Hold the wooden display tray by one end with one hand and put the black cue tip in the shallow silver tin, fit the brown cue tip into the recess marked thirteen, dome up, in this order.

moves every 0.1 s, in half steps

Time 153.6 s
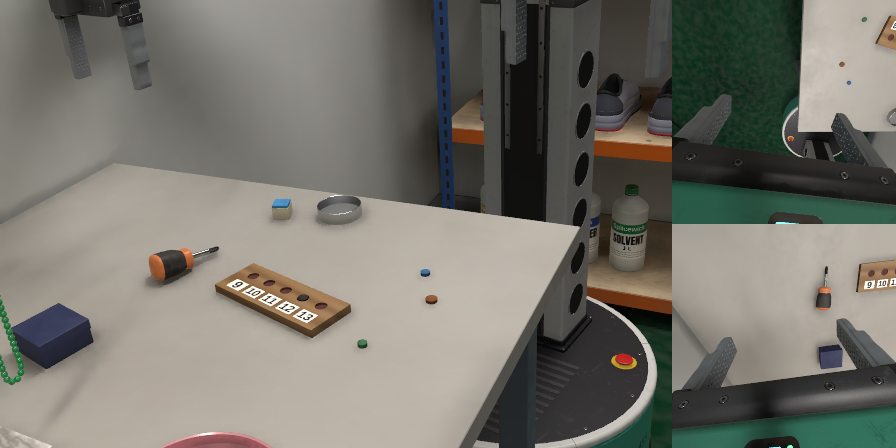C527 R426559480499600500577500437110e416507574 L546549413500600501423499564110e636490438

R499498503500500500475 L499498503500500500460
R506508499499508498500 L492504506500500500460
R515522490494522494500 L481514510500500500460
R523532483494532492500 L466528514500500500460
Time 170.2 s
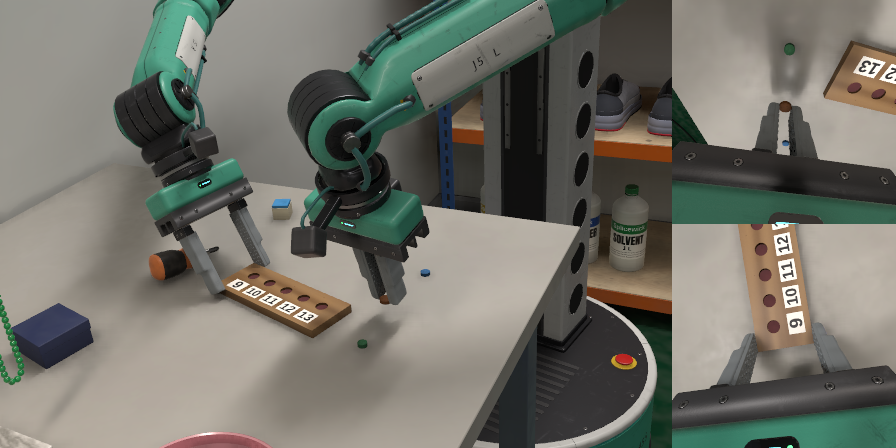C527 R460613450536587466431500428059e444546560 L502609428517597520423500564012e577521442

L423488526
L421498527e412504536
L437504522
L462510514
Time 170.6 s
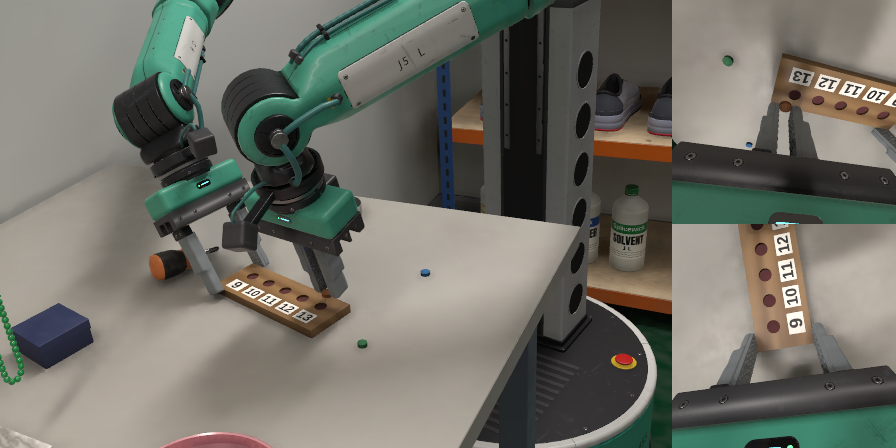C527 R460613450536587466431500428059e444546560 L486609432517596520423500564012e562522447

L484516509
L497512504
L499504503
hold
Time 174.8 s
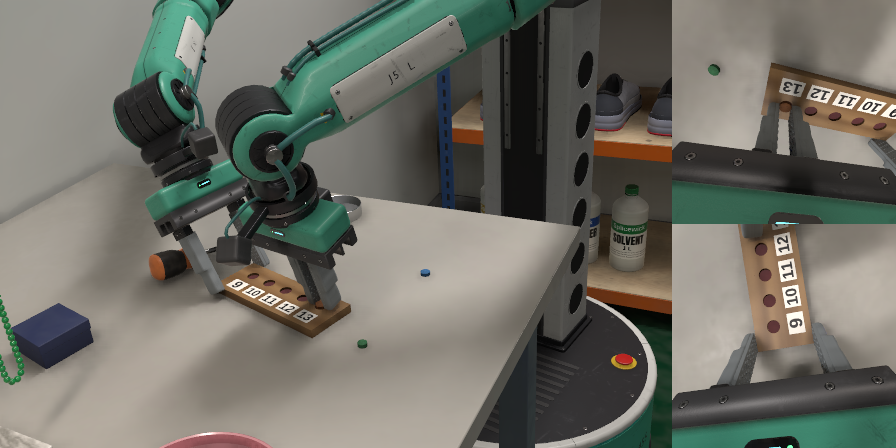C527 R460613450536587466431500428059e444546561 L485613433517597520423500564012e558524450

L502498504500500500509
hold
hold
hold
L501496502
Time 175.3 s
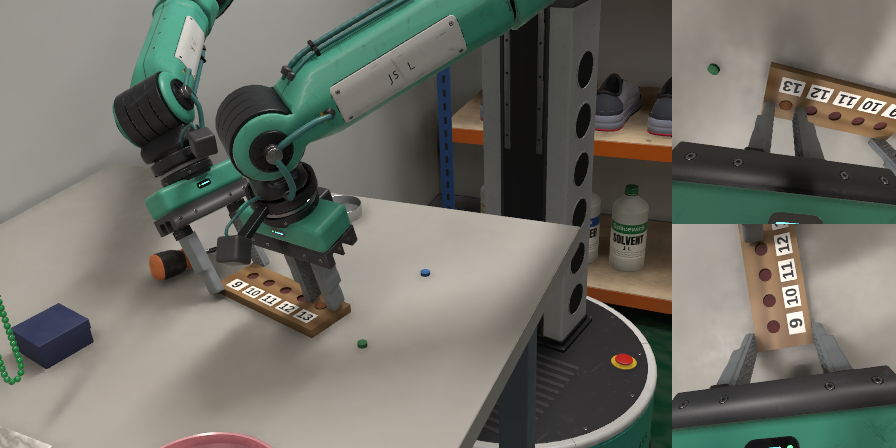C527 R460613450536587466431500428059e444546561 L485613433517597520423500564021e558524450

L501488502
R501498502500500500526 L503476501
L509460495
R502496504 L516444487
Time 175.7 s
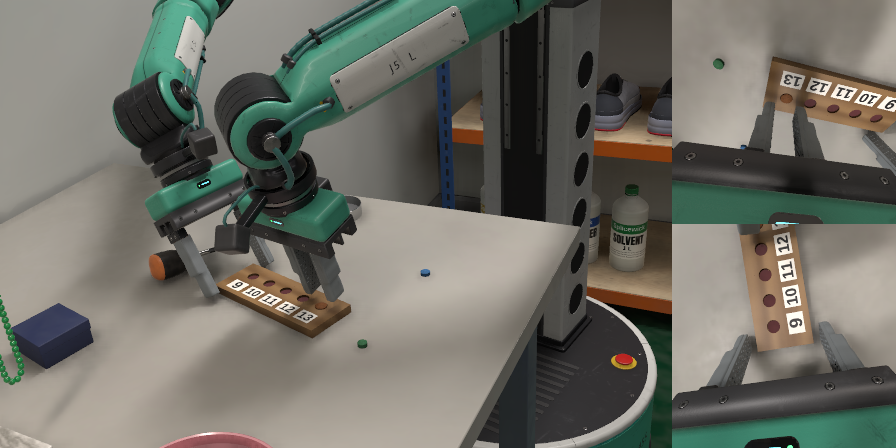C527 R460613450536587466431500428084e444546560 L486609432517597520423500564021e560522448

R500482504 L522432481
R497466506 L525430480
R491438509 L525436482
R487418514 L519446485e517470484
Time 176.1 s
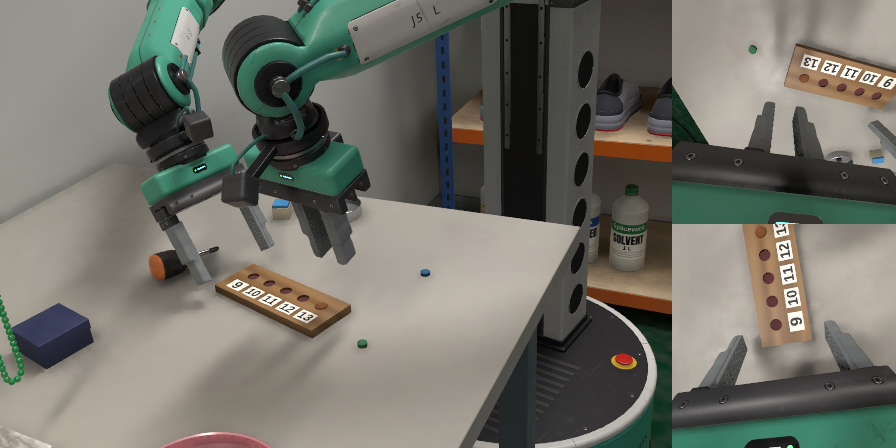C527 R459607451536587466431500428085e441544562 L490595428516597520423500564021e568516443

R483418516 L513464491
R486434517 L509478495
R492462511
hold
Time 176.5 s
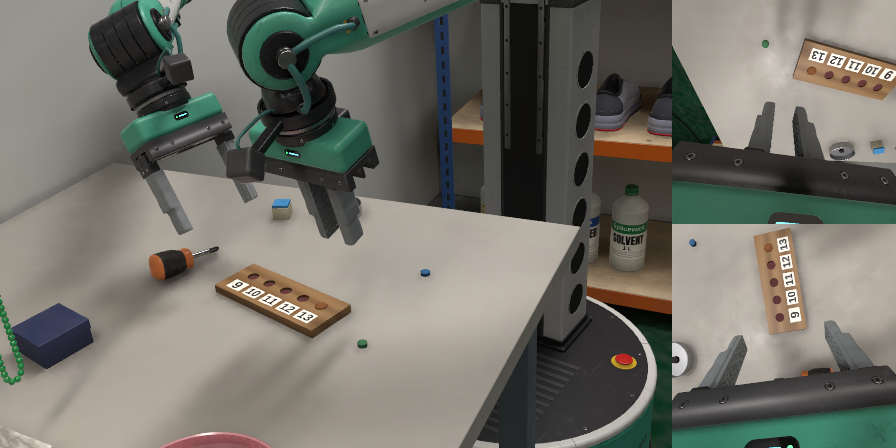C527 R457593453536587466431500428085e435539566 L492590426517597520423500564021e570512441

hold
hold
R501496502
hold
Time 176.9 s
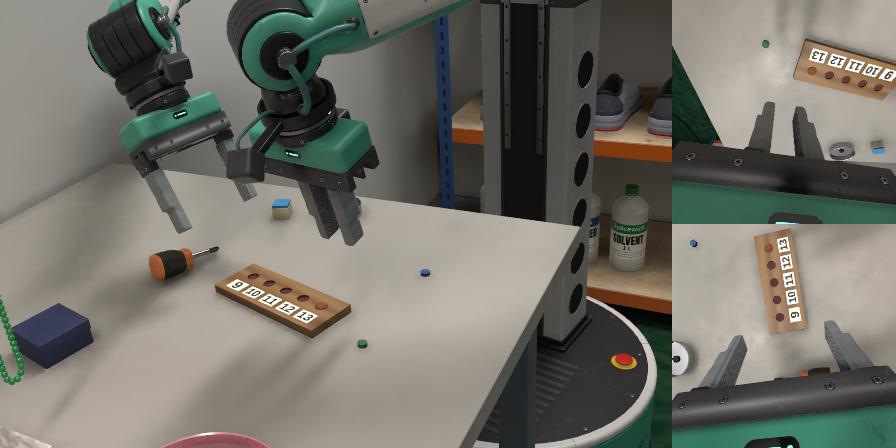C527 R457593453536587466431500428085e435539566 L492591426517597520423500564021e570512441

hold
hold
hold
hold
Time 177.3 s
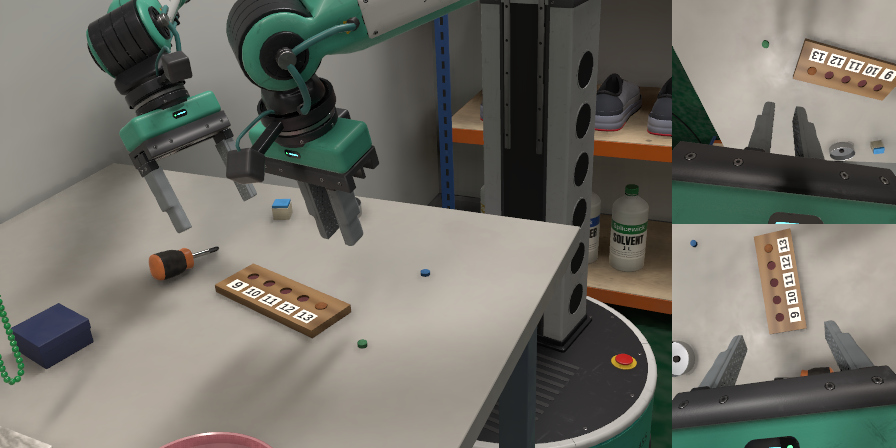C527 R457593453536587466431500428085e434539566 L492591426517597520423500564021e570512441

hold
hold
hold
hold
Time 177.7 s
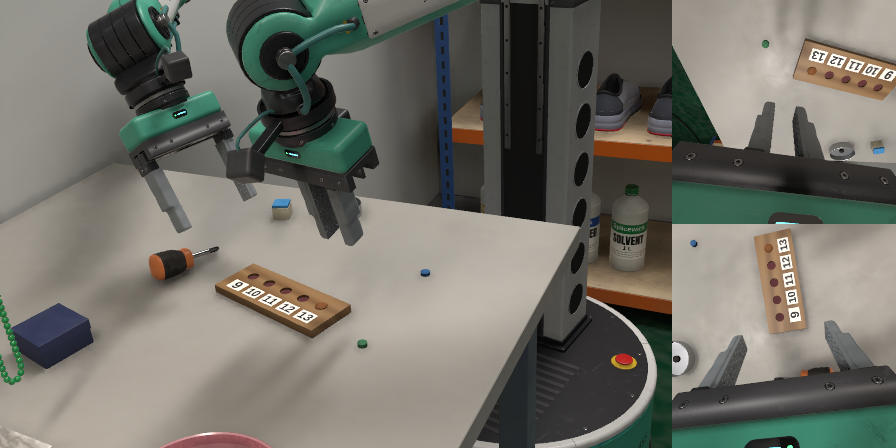C527 R457593453536587466431500428085e434539566 L492591426517597520423500564021e570512441

done
